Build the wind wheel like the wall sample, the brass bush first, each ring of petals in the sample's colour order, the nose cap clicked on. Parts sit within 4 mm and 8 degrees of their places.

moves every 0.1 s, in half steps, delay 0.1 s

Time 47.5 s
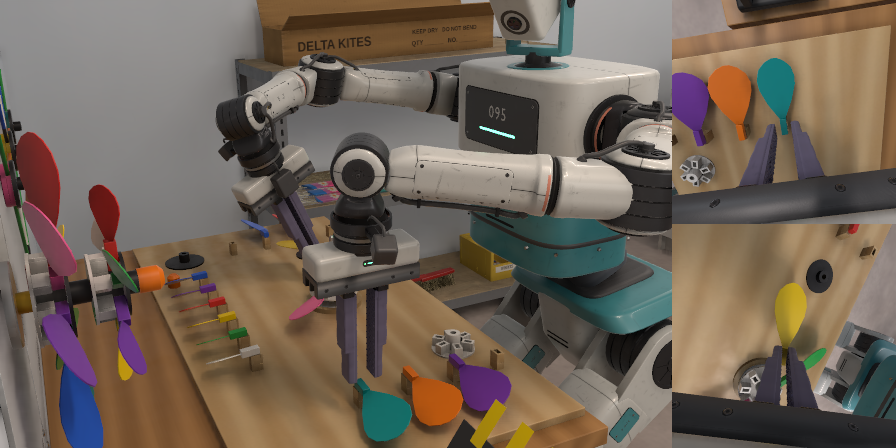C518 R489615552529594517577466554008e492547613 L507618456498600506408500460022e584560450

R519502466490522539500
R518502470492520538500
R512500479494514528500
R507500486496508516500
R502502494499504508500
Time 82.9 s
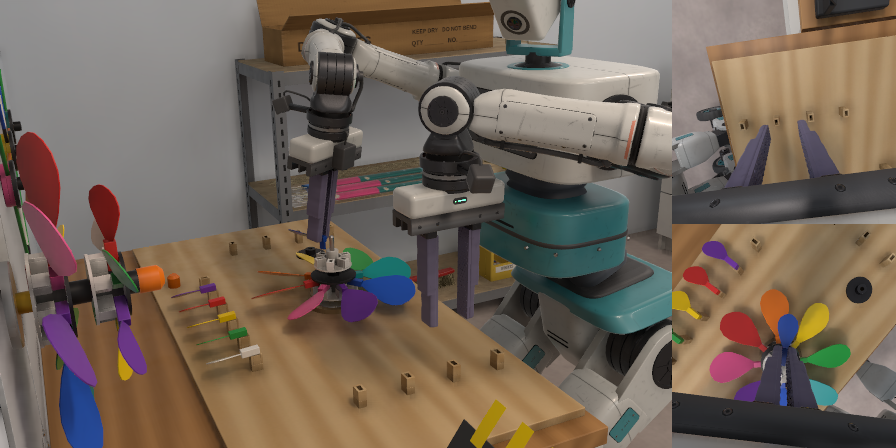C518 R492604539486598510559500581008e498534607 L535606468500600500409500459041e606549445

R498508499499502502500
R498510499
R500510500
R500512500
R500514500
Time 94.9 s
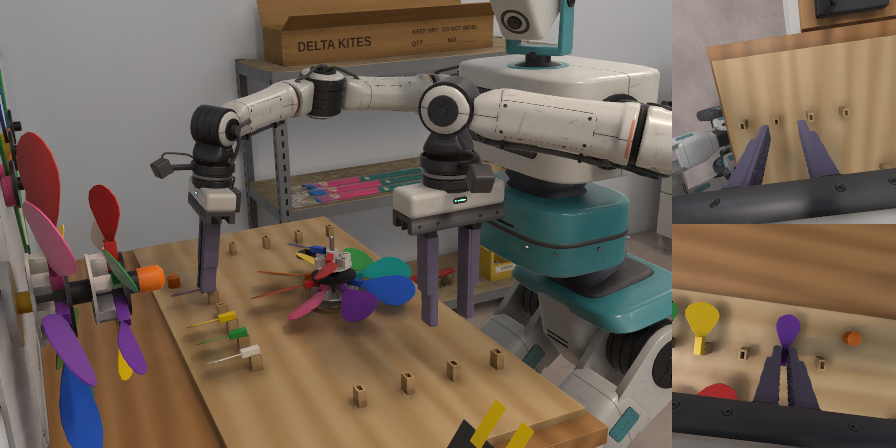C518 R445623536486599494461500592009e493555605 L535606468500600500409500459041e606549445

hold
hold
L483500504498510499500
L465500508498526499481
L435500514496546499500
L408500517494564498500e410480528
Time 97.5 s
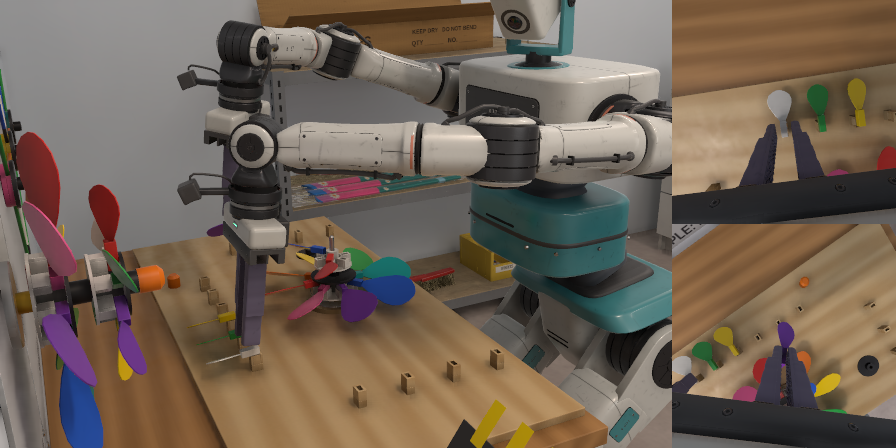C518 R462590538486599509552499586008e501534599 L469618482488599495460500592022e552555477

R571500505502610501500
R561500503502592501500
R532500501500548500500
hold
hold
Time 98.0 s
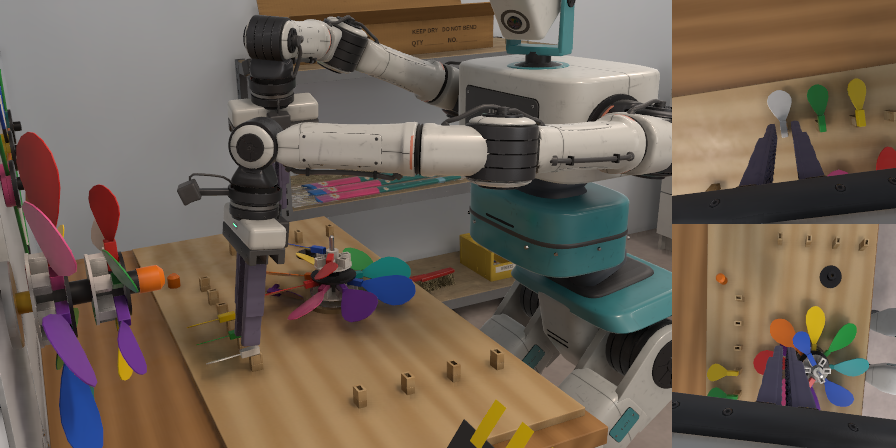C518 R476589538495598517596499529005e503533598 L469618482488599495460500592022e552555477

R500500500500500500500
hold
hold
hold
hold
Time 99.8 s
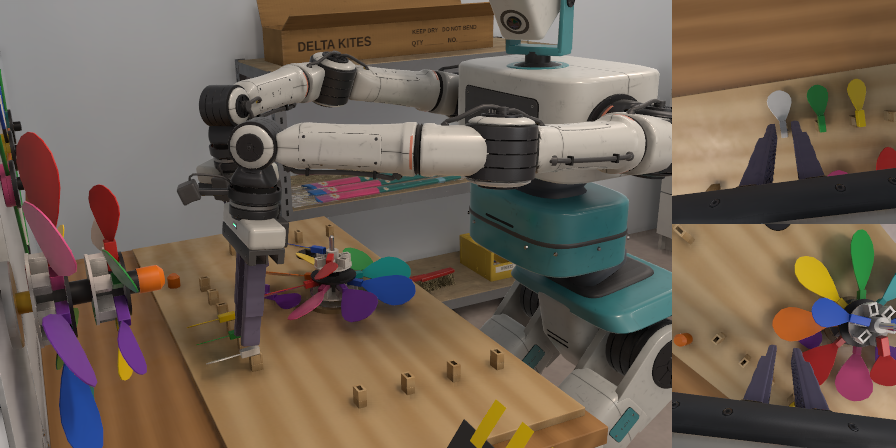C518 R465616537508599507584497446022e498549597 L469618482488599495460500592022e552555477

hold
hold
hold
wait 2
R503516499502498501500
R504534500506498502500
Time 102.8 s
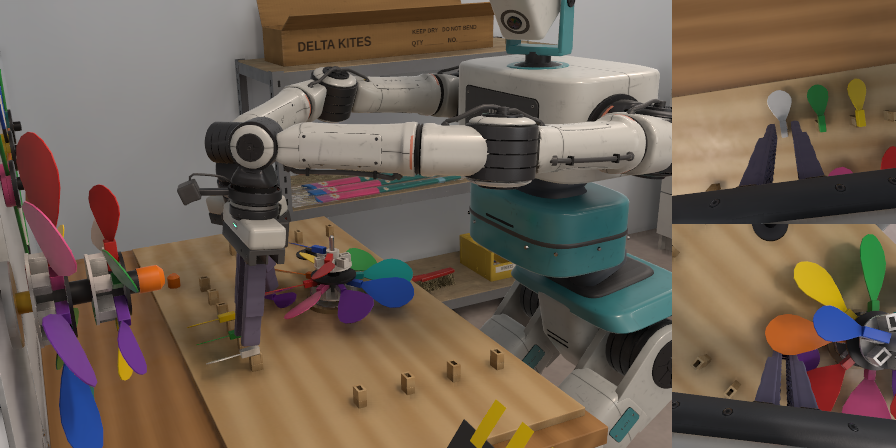C518 R469626542512597520584500447007e498554593 L469618482488599495460500592022e552554477

R481494499494500504500 L504486506508488501500
R470496500492500505500 L510480514517474500500
R461498502489500507500 L516472525532450499500
R455498507486500510500 L525466537544428497500
R452496510486500510500 L529460543550418491500
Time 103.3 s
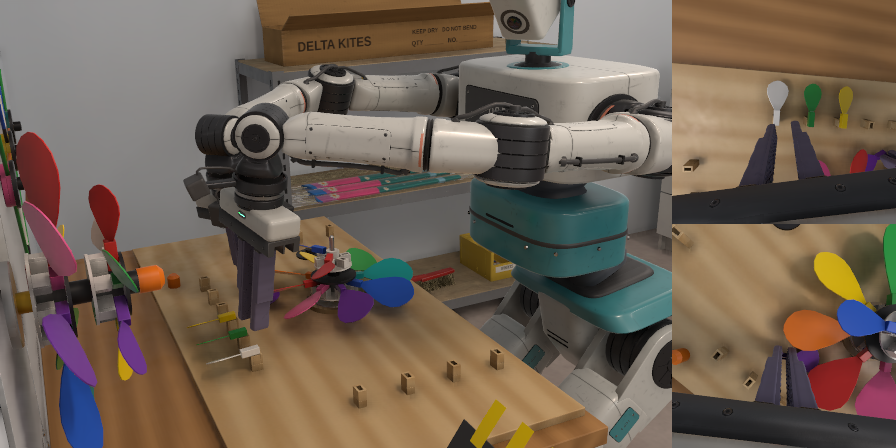C518 R460625542506599511584500446007e496553599 L473611487486598513430481569022e556554472

R455492511484500509500 L528458545555416484500
R465482508486500510500 L529458543558414477500
R476466506488500508500 L529458543556416470500
R489444502488500508500 L530456541556420463500
R500430500487498506500 L530456541557422457500
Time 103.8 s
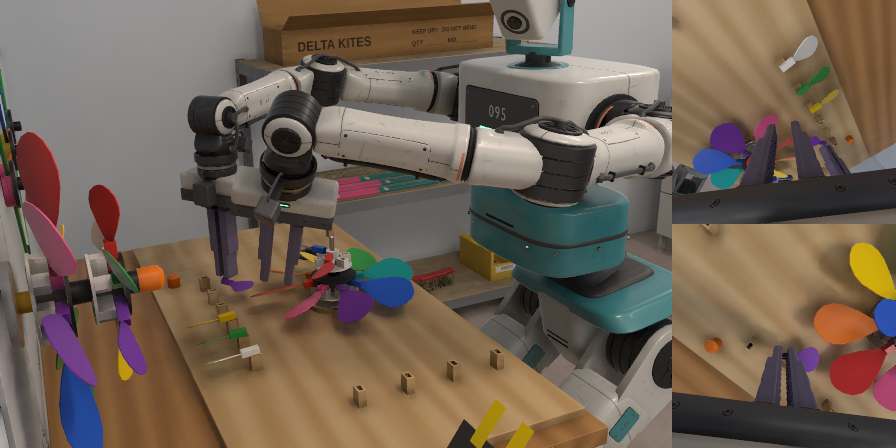C518 R452617544498600498584501446007e493548610 L480599499483585550402488486022e566557462

R514442497485492494500 L530456541557424451500e537510469
R531460492477484481500 L530454541557428444500e538508472
R555460484461470468500e487510557 L530456539558434441500e539512470
R576446479443460457500e483528573 L528456538558438436500
R586432476430458459500e484546584 L528456538557442432500
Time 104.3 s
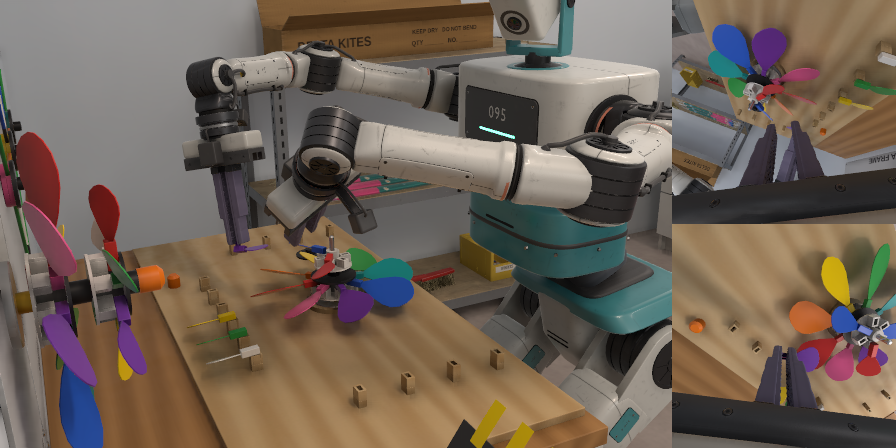C518 R464602541522593469590469470007e490548624 L489587510478560577442556441022e577560453

R588428477424462463500 L529458536557448427500
R588426477419472470500 L530456535556454425500
R585426478419480476500 L530458535557460423500
R579428483423488484500 L528460534555466422500
R571436486430494489500 L526464529550472425500
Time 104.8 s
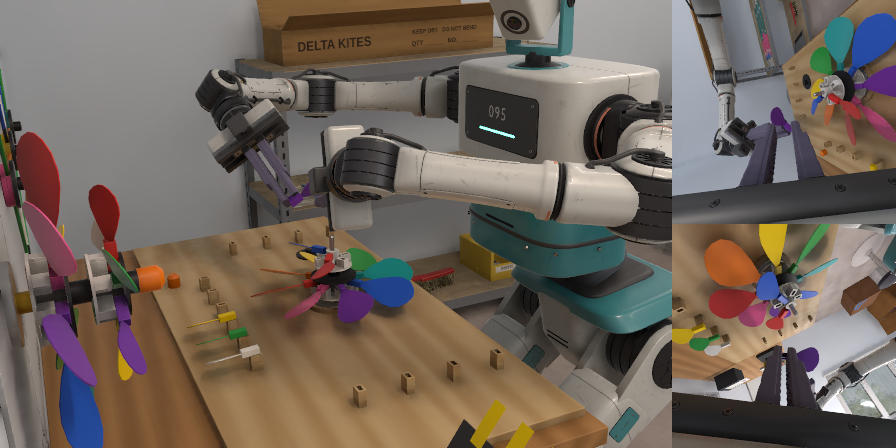C518 R487582535552543426581448526007e490567648 L497575520475531592522594474022e588563448

R552458492449500494500 L519476522538480444500
R530480494467502496500 L512490513524490464500e517500496
R514492497 L506498507511496483500
R504500500
L501502498500500500500
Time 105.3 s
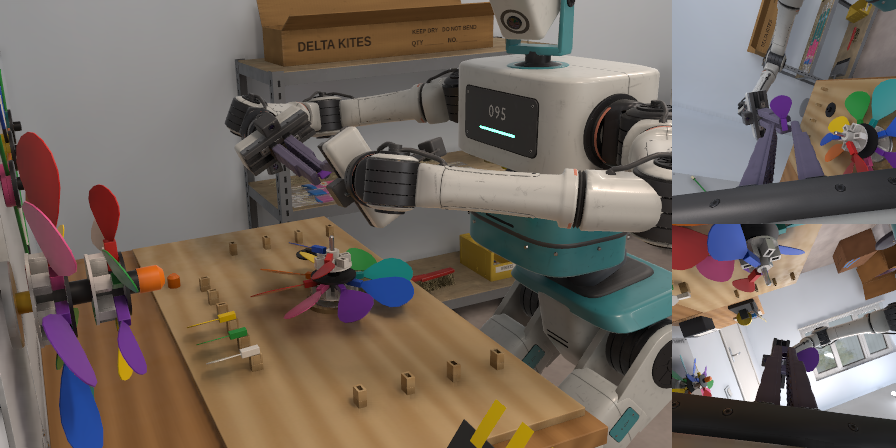C518 R495576534552520417580454539007e493576655 L500572523473520594551586497022e592563447

hold
R500500500498500499500 L500500500
hold
R500500500 L497502509502500501500
L492506522506500502500
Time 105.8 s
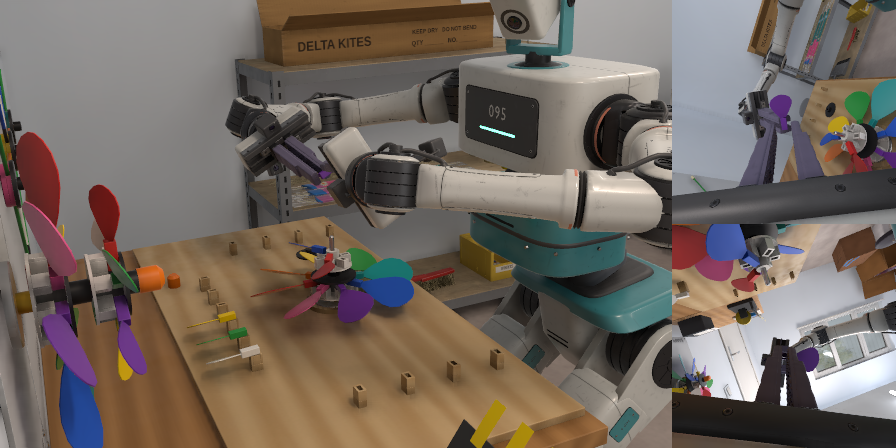C518 R495576534553520417580454540007e493577655 L499572524473519594551586497022e592564447

L489508530507500503500
L489506530
L492504527
L495502519
L497502514
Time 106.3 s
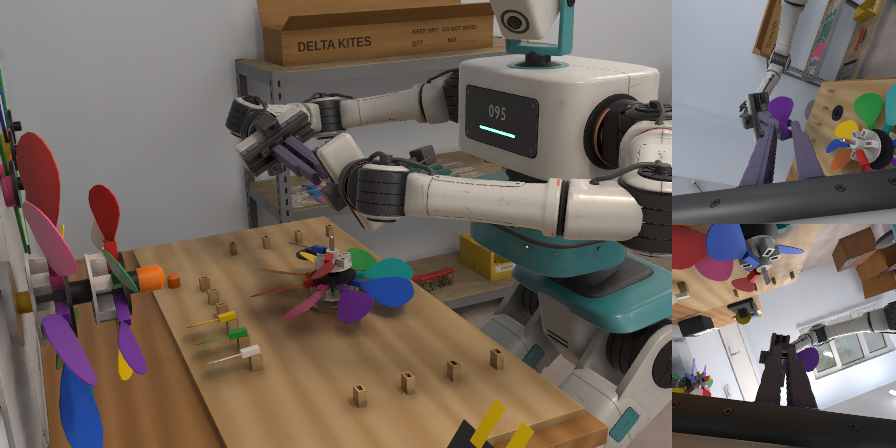C518 R495576534553520417580454540007e493577655 L497574531473516595550587500022e588566448

L497502507
hold
L500500500
L500500500500500500486
hold
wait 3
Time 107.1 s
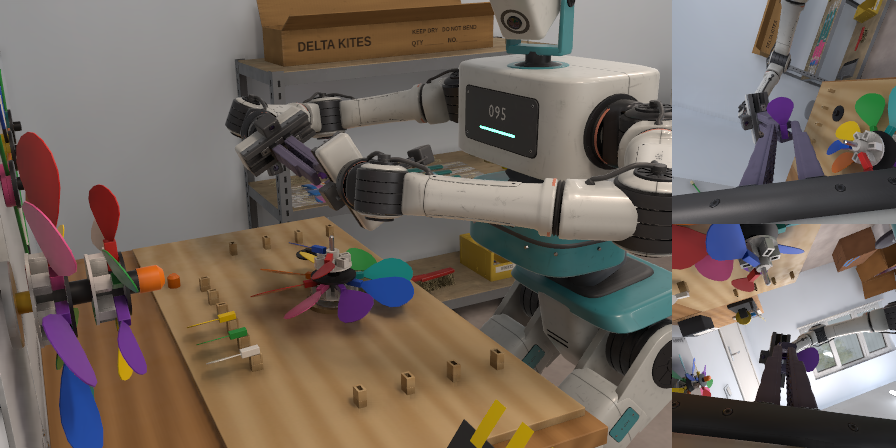C518 R495576534553520417580454540007e493577655 L497574532473516595550587500014e588566448

hold
hold
hold
R500500500501500498514
hold
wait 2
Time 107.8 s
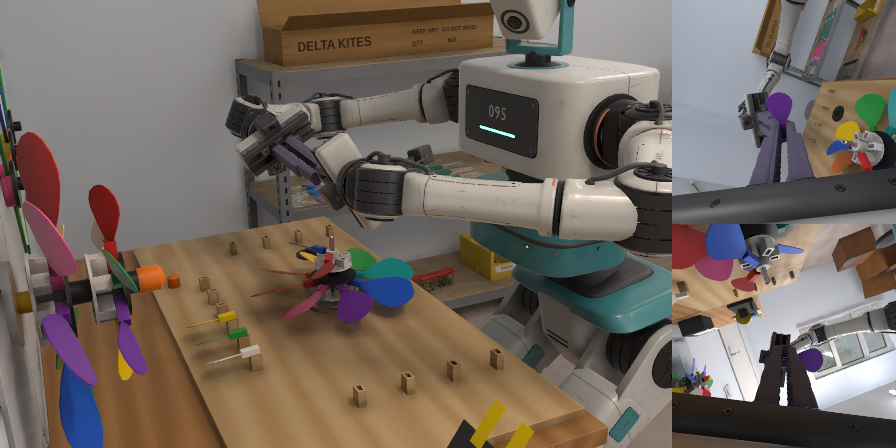C518 R495576534553519417579454540018e493577655 L497574532473516595550586500009e588566448

hold
hold
hold
hold
R495498509
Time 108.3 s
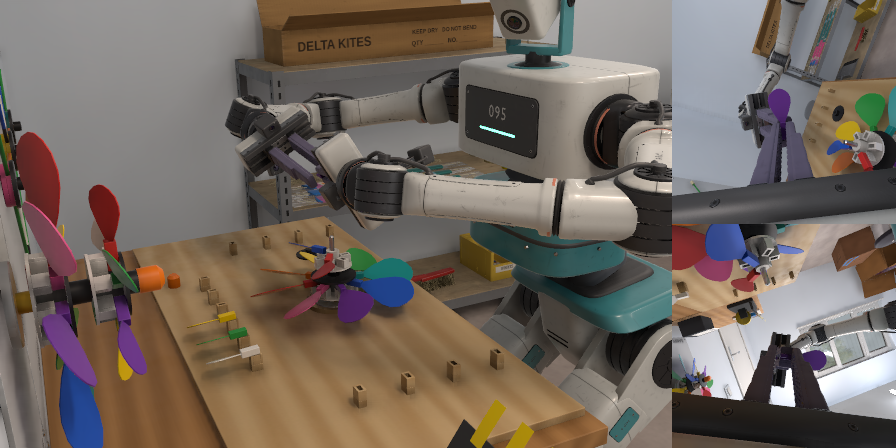C518 R495576534553519417579454540022e493577655 L497574532473516595550587500008e588566448

R486496520
R476492536
R470488546
R467488554e506484524 L501500498
R468486552 L501498496
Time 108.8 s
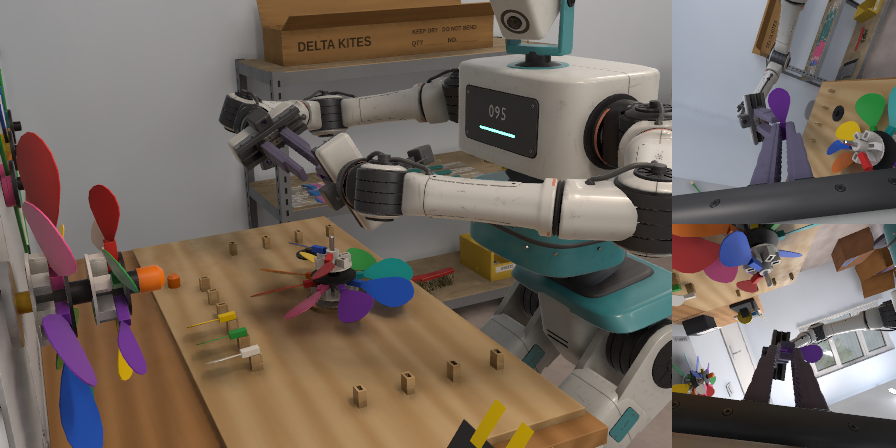C518 R489574543553519417579454540022e495575660 L497574532473516595550587500008e588566448

R480486531 L501494496
R494488511501498503518 L501490498497502501500
R498500512507496509500 L504496501494506500500
R497514526515492516500 L506506507488514498500
R493532553526488529500 L510522512475524497500
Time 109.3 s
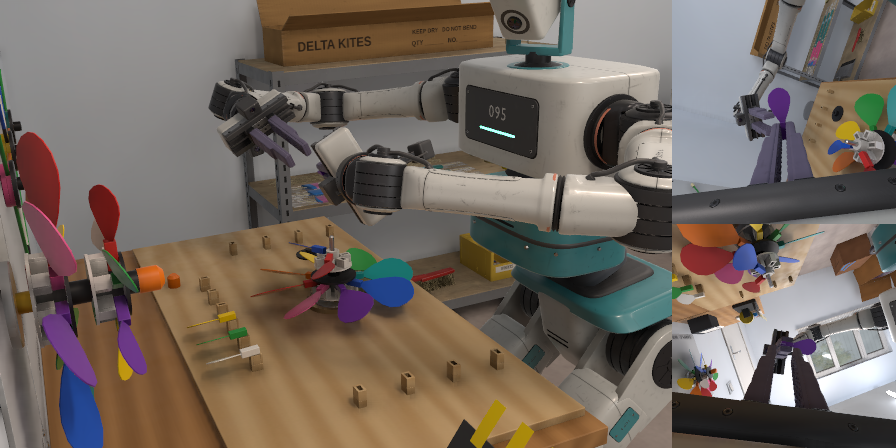C518 R485572550553525419581456540024e495571662 L498573532476519595550586495008e585564449

R490548573536484541500 L513534516463530497500
R485556586543480546500 L515540516455532496500
R484558590546482547500 L514542514451532494500
R480558593548484548500 L513544511446528495500e442434551
R480556595549486546500 L514544509444526496500
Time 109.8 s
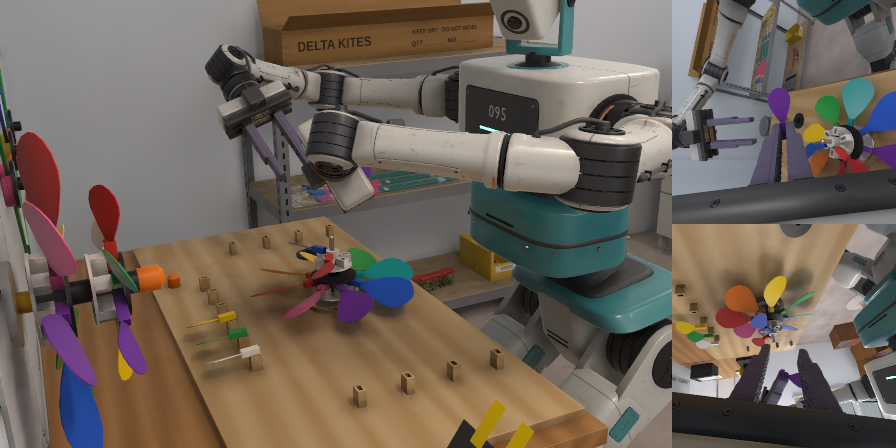C518 R482586572545571445588476540040e496561665 L501583536504555583546573450008e569550460

R478556594550488544500 L512544507442522500500
R476556593548492543500 L509544505442516502500
R476552592546494543500e516482525 L507544505439512503500
R477548585542496537500 L507542505438510507500
R483538562531498526500 L506542502441508510500
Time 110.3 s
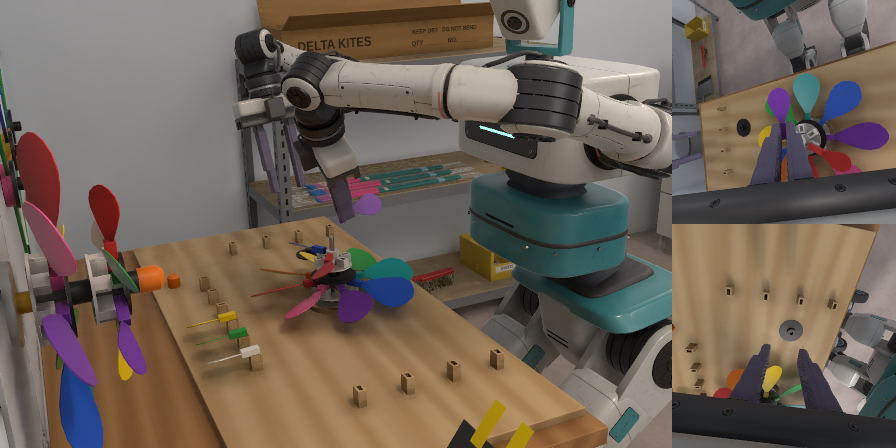C518 R475601597511599487591495541040e500556671 L504595537515591539534533412008e559534477

R490530539519500518500 L502538501445504511500
R496516518510500508500 L502532501458500510500
L502524501476500508500
R501500498 L500514500490500505500
R501500498500500500500
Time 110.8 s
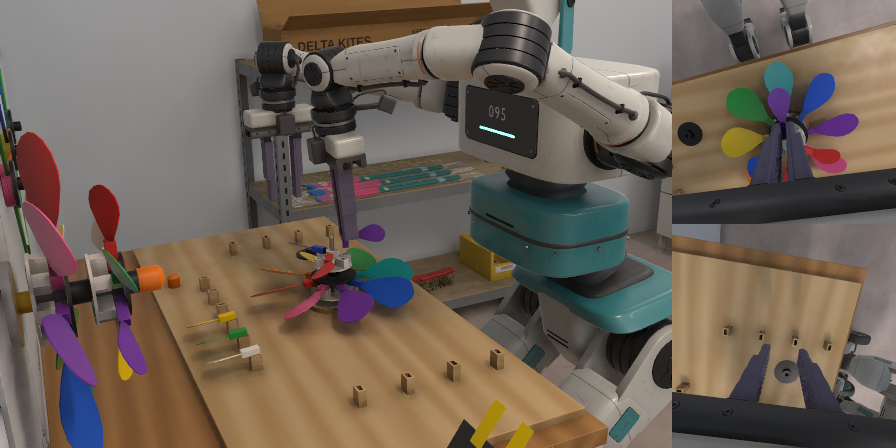C518 R473606605500600500591500541040e501556672 L505604538507600501530499405008e556526488

hold
L500500500500500500500
hold
L499504497503496499500
L499508497503492497500
L499510497
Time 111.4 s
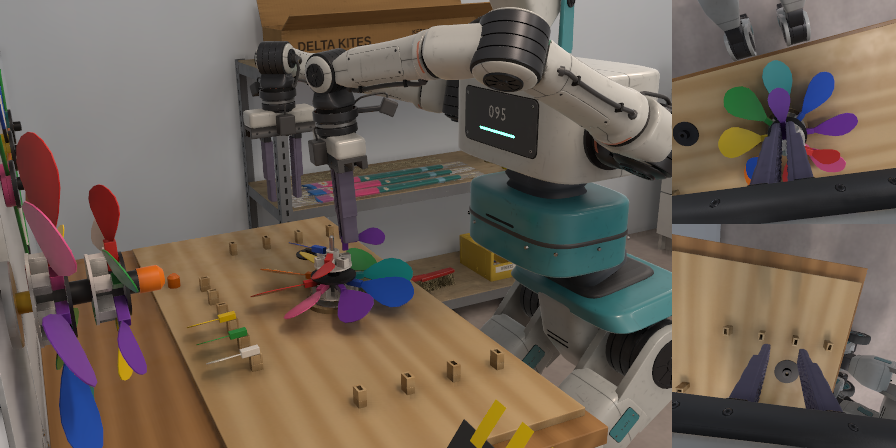C518 R473606605500600500591500541040e501556672 L504604537507600502532499405008e556527488

L500510500
L500512500
L500512500
L500514500
L500512500
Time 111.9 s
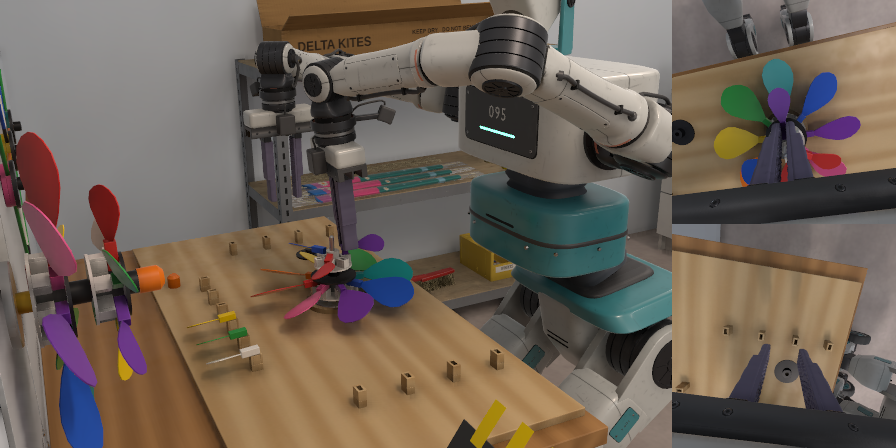C518 R473606605500600500591500541040e501556672 L504608537508600502534499406008e555528487

L500508500
hold
hold
L502502501500500500505
hold
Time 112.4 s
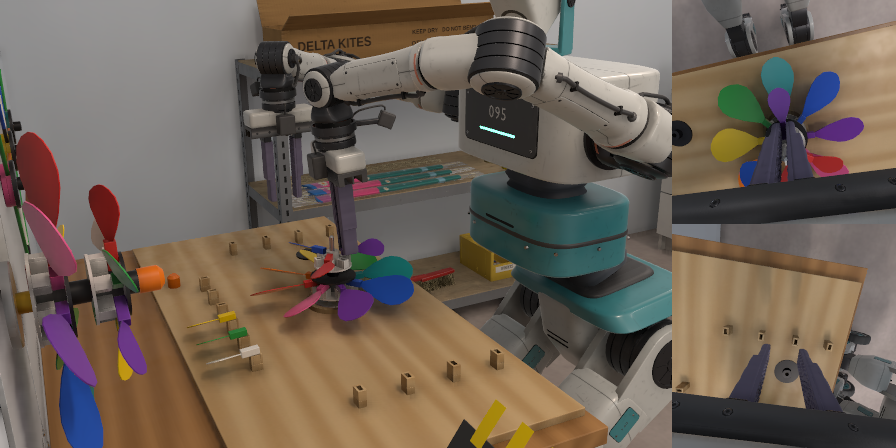C518 R473606605500600500591500541040e501556672 L504609537508600502534499406008e555528487

hold
hold
hold
hold
L500482500
L498464499
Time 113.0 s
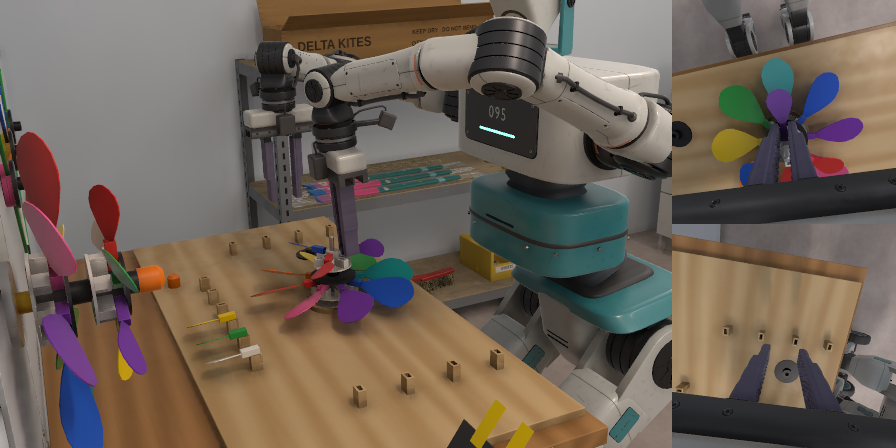C518 R473606605500600500591500541040e501557672 L504608537508600502534499406013e555528487

L497452497500504500500
L495450492500512500500
L488466476501536498500
L477488459501562498509e493514495
L467500445501586498500e489522494
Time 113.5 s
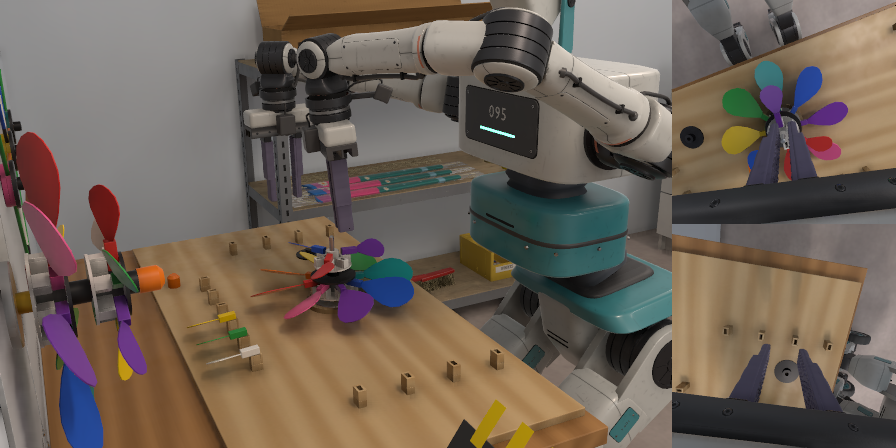C518 R473606605500600500591500541040e501556672 L501598532509600500507500400013e556527487

L462500437500600500500e488526493
L459502431500606500500e488528491
L458502429498606499500e489524494
L458500431498606499500e494520493
L457500433498608499500
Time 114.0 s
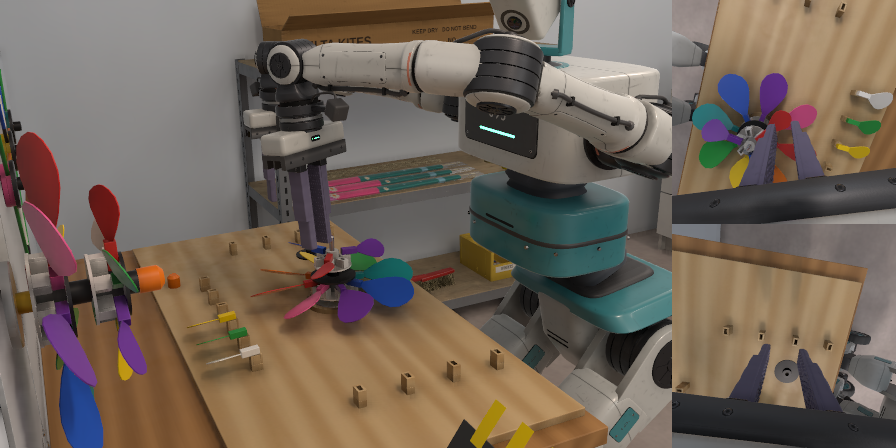C518 R473606605500600500591500541040e501556673 L490598514506600492421500439022e553534485

L457500433498608499500
L456500435497608501500
L456500435497608501500
L456504435497606501500
L457520437497606501500
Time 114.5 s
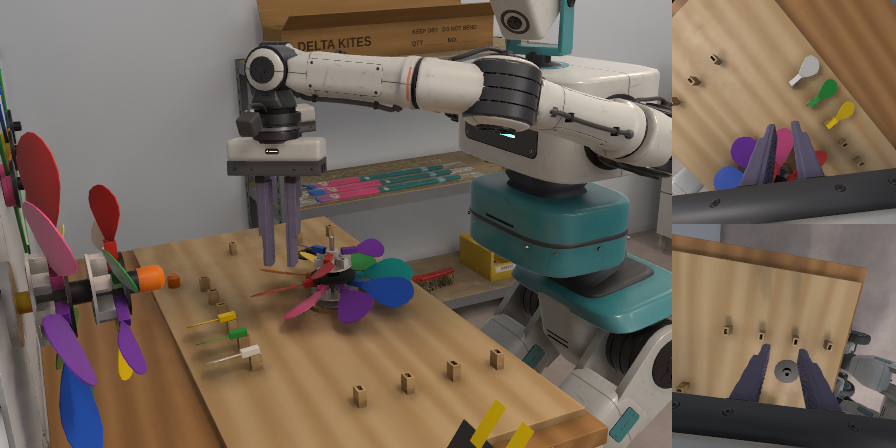C518 R473606605500600500591500541040e501556673 L478598495496599490406500535022e553540482

L457538437497606503500
L463566446497594503500
L469584457497576501500
L480572473499548502500
L492546488499522502500
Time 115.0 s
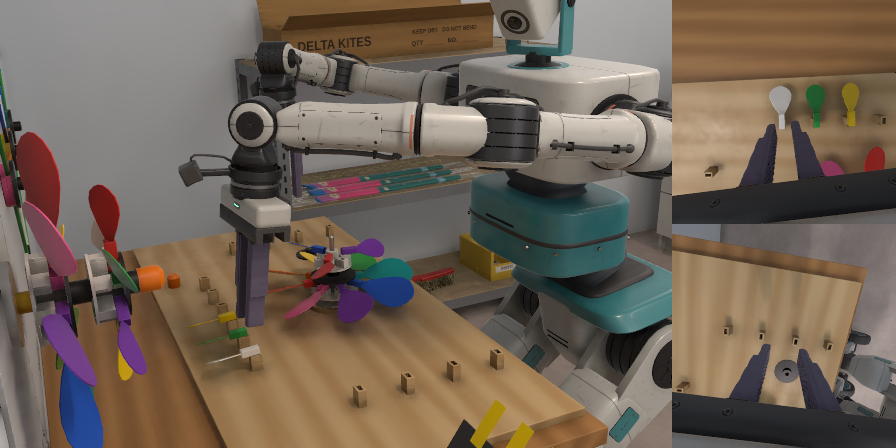C518 R473606605500600500591500541040e501556673 L469615482488599495457499590022e552551478

L497522497
L500508500498502499500
hold
hold
hold
hold
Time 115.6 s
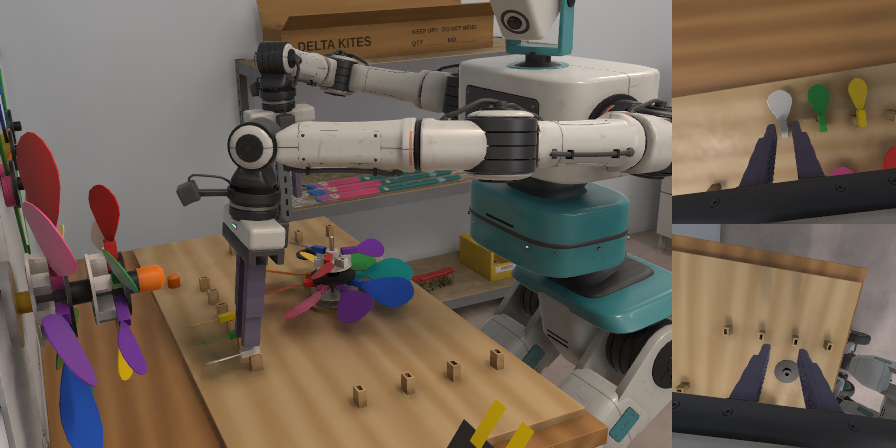C518 R473606605500600500591500541040e501556672 L469618482488599495460500592022e552553478

L500508500
L500516500502500501500
L500520500
L500516500
L500512500
L500508500
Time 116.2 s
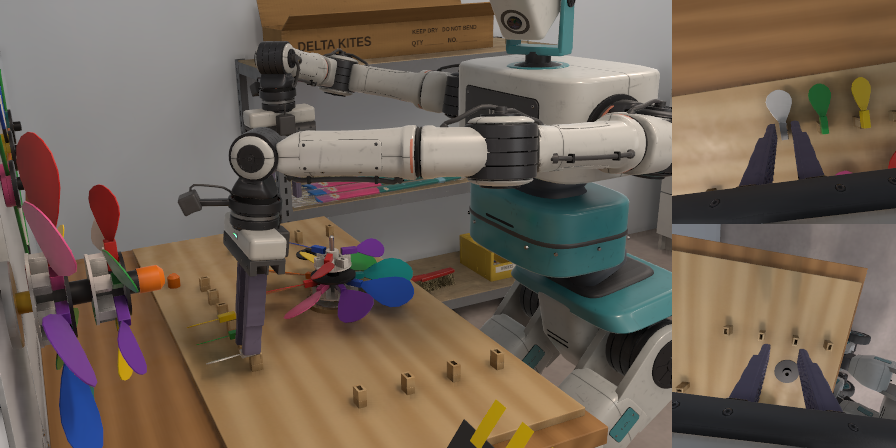C518 R473606605500600500591500541040e501556672 L469622482488599495460499592022e552555477

hold
hold
L500500500500500500486
hold
hold
hold
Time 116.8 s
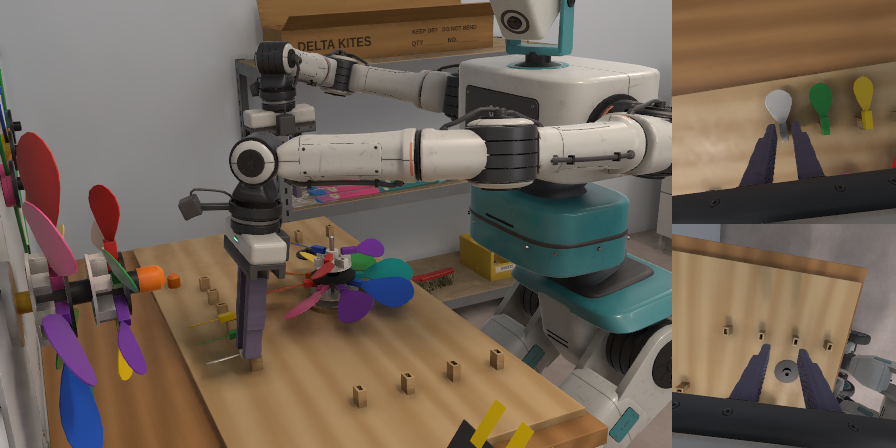C518 R473606605500600500591500541040e501556672 L469623482488599495460499592010e552555477

hold
hold
hold
hold
R504500495500514500500 L500484500
R509500488500534500496 L500466500
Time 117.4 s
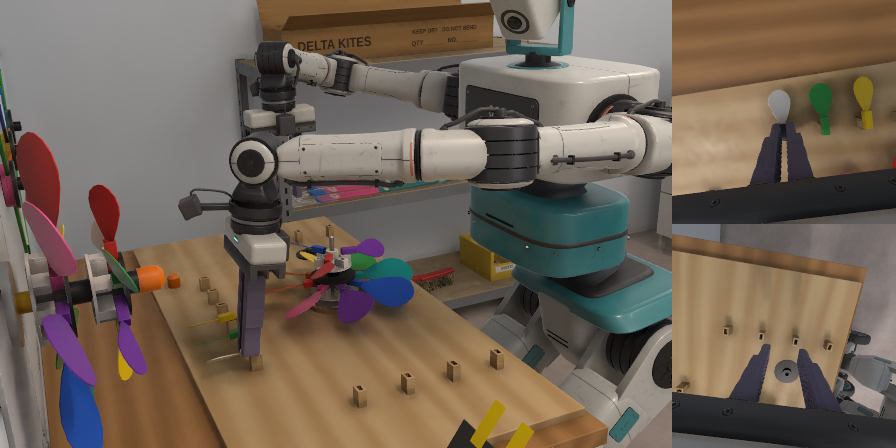C518 R473606605500600500592500540040e501556672 L469623482488599495460499592008e552555477

R517500478500562500500 L502438505
R521500472500588500500 L507420515
R525500467500602500500 L517428540499502502500e514454497
R528502466500606500500e491486479 L528450568e518456492
R528510466500608500500e491488479 L540474592499502502500
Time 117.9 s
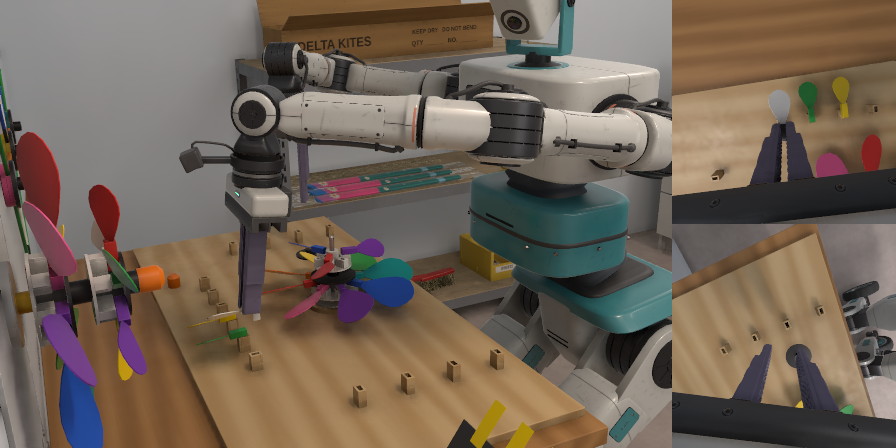C518 R479606598500600500595500468036e498555668 L472606488487599495461499592008e555544477

R525524467500608500500e491494479 L546492607499504502500
R522552470500596500500 L547500614499504502500
R518574475500580500500 L547500614500504500500
R513568483498552499500 L546500611500504500500
R505548491498524499500 L541500601500504500500
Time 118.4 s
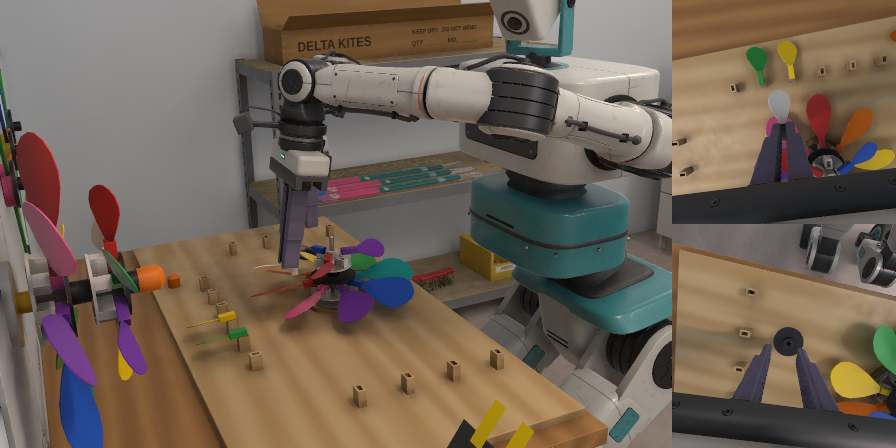C518 R485619590500600501536500407036e496557663 L484603518485599494464500593008e555539479

R503524499500508500500 L532500574
L519500546500502500500
L509500521
hold
hold
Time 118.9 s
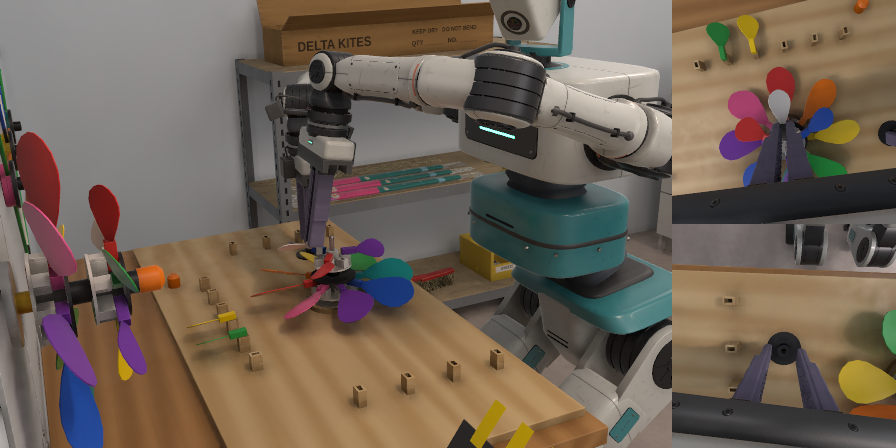C518 R485623589500600500530500405036e496559663 L491603532484598493466501594008e554537483

hold
hold
L500504500501500503500
L499508502500502504500
L499510502499502504500
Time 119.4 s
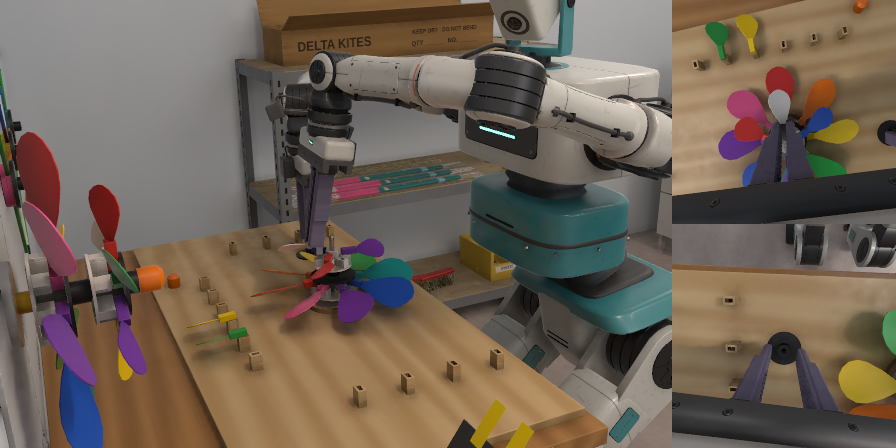C518 R485623589500600500530500405036e496559663 L490604532483598494466500594008e554538482

L500510500
L500512500
L501514498
L500514500
L500512500
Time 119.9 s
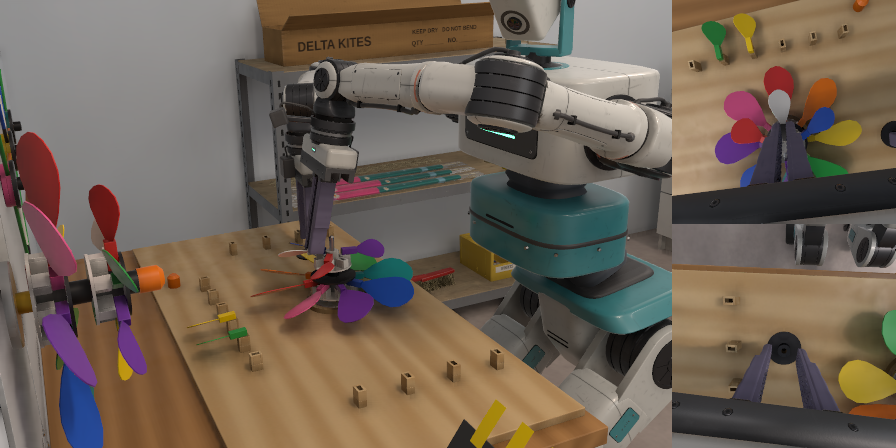C518 R485623589500600500530500405036e496559663 L490607532481598494467500594008e554539481

hold
L500502500
hold
hold
L500500500500500500505
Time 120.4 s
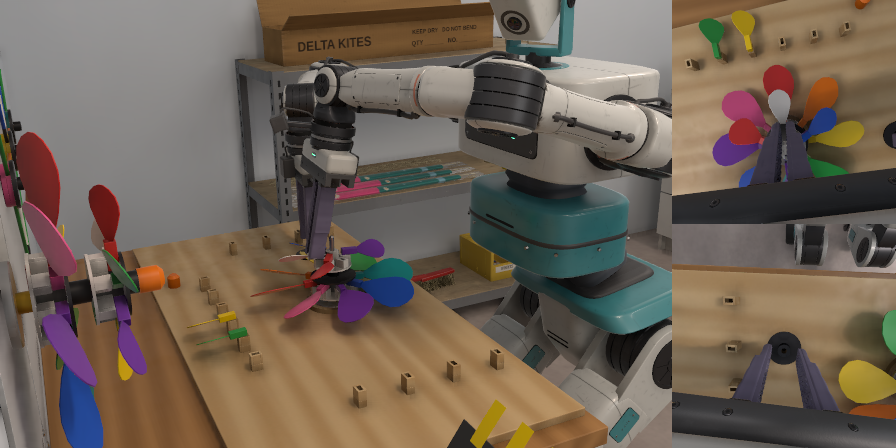C518 R485623589500600500530500405036e496559663 L490608532481598494467500594008e554539481

hold
hold
hold
hold
hold
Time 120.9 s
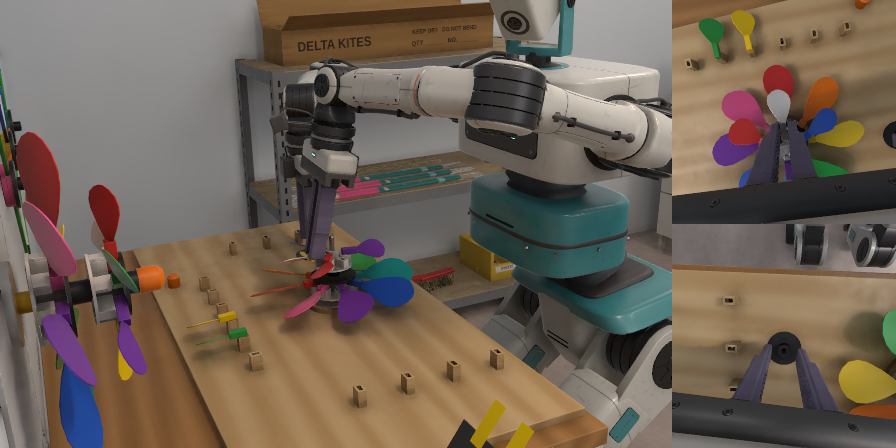C518 R485623589500600500530500405036e496559663 L490608532481598494467500594013e554539481

hold
hold
L500482500
L497464497
L487452482
L475452465500498500509
